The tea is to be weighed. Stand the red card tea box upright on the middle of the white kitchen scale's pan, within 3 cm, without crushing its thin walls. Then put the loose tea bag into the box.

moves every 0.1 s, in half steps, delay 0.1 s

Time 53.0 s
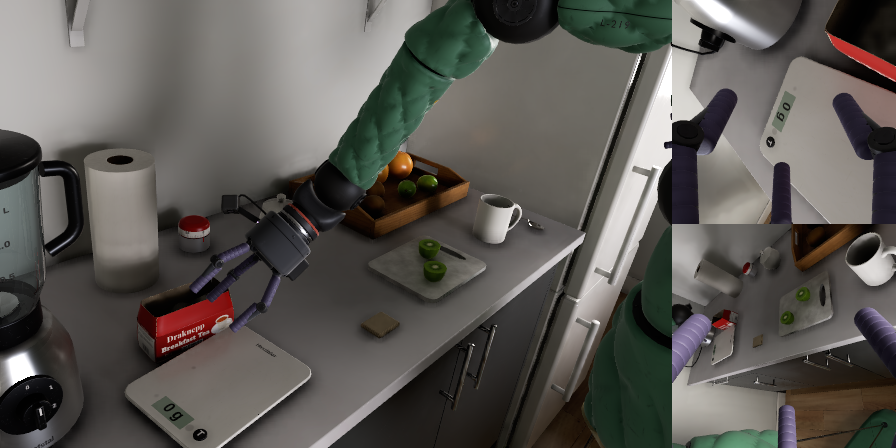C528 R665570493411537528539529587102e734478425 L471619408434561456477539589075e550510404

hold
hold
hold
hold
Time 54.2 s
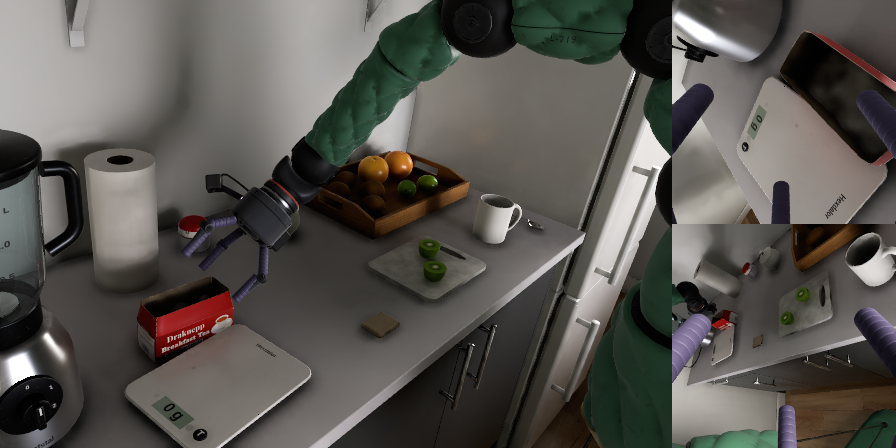C528 R664570493411537528539529587102e734478425 L464618427441563449468539586102e545517416

L494494528
hold
L500496500500500500500
hold
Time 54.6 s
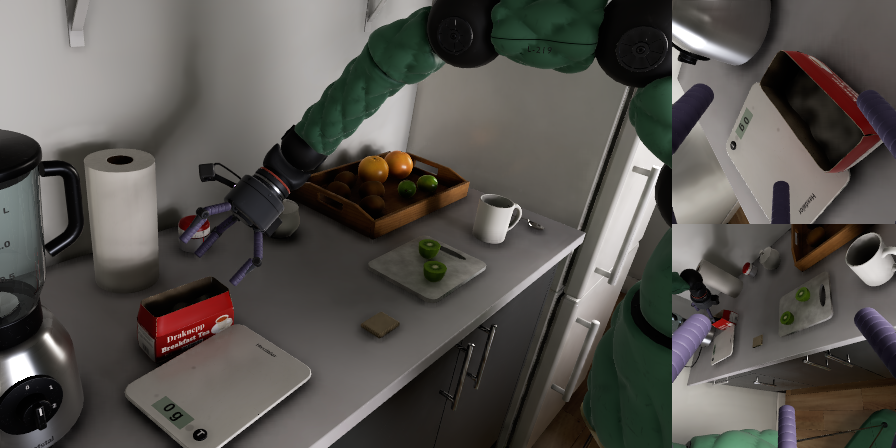C528 R665570493411537528539529587102e735478425 L462618434443563447465539585102e543520421

hold
L501496499
hold
L499502496
L492514488
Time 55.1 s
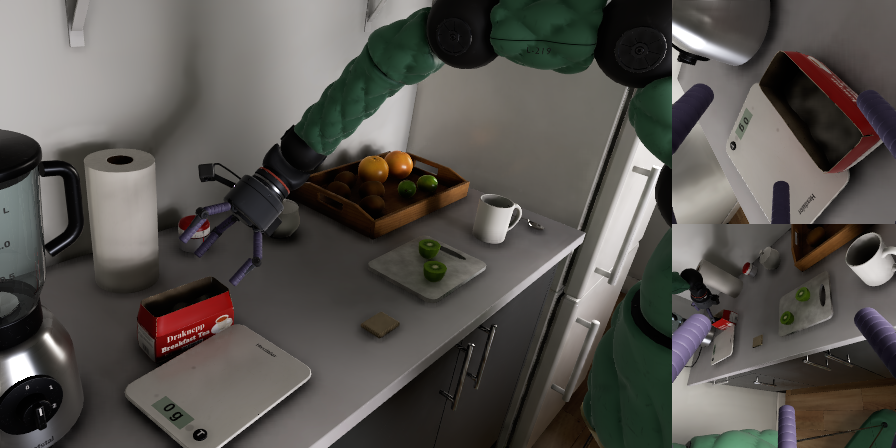C528 R664570493411537528539529587102e734478425 L462618434443563447465539585102e543520421

L484534480
L474550472
L471558470
L472554471501500501500
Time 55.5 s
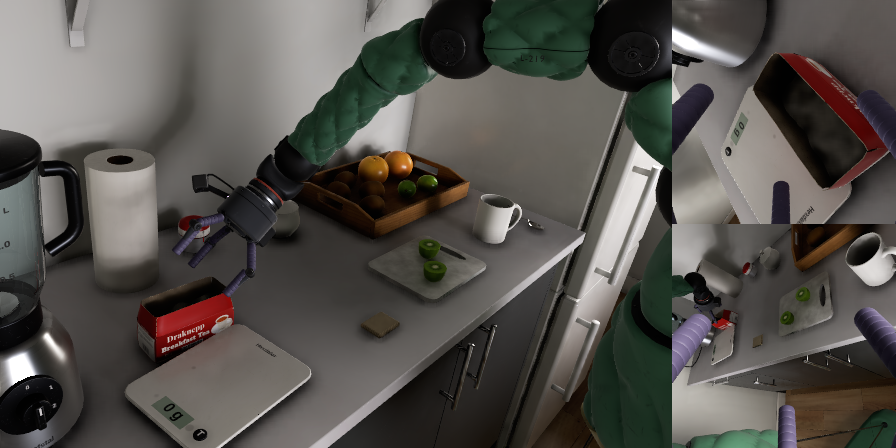C528 R665570493411537528539529587102e734478425 L459624432443563447465539585102e541525421

L478544474
L485532481
L490520487
L496510493
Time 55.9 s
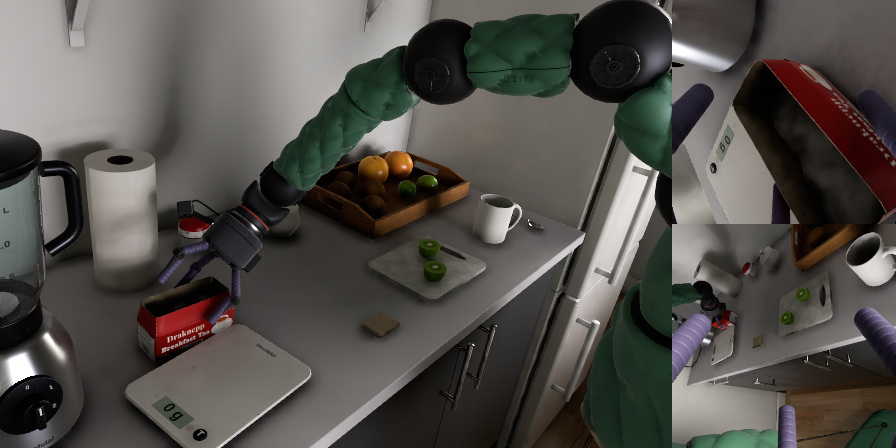C528 R664570493411537528539529587102e735478425 L455633427443563447464539585102e537532420

hold
hold
L503496497500500500480
hold
hold
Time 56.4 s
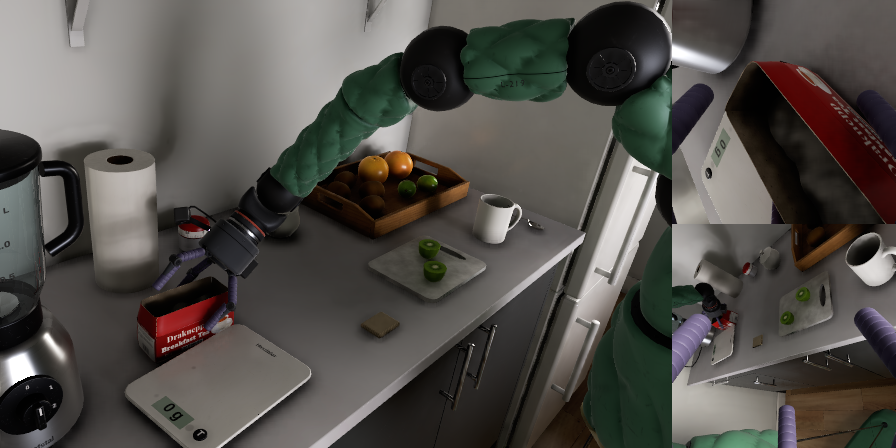C528 R664570493411537528539529587102e735478425 L454635427443563448464539585102e537534420

hold
hold
hold
hold
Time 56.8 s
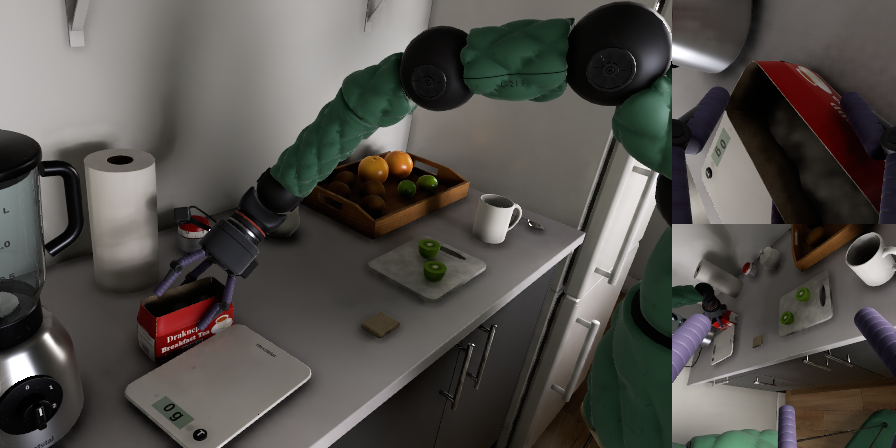C528 R664570493411537528539529587102e734478425 L454635426443563447464539585082e537534420

hold
L501496499500500500493
hold
hold
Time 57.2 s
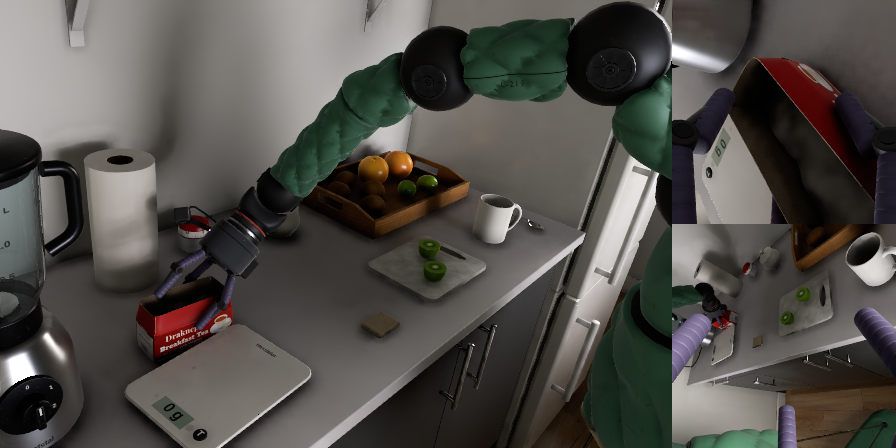C528 R664570493411537528539529587102e735478425 L454635427443563447464539585078e537534420

hold
L501488499
L503474497
L503454497
L503438497
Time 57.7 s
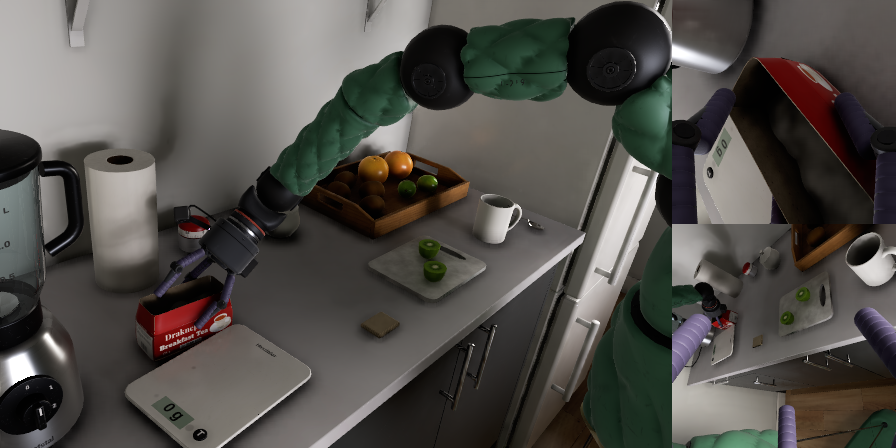C528 R664570493411537528539529587102e735478425 L454634427443563447464539585077e537533420

L504438499
L503446500
L501464499
hold
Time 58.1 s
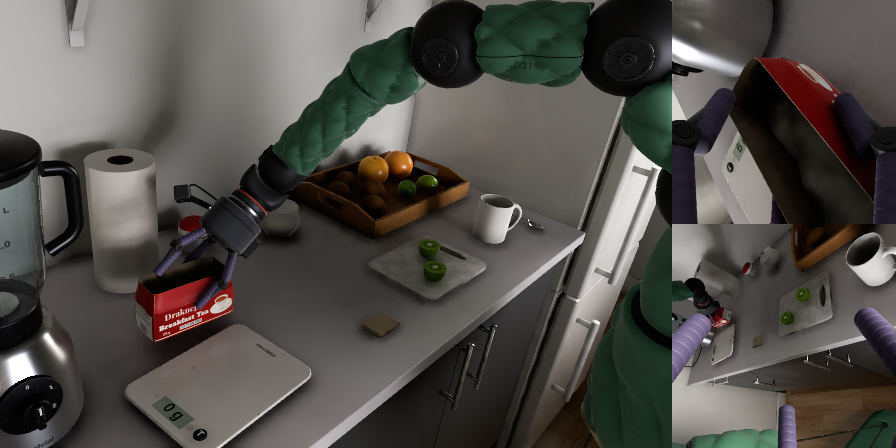C528 R665570493411537528539529587102e735478425 L454624427443563448465539585077e539525418

hold
hold
L514494486500502500500
L526490472500506500500
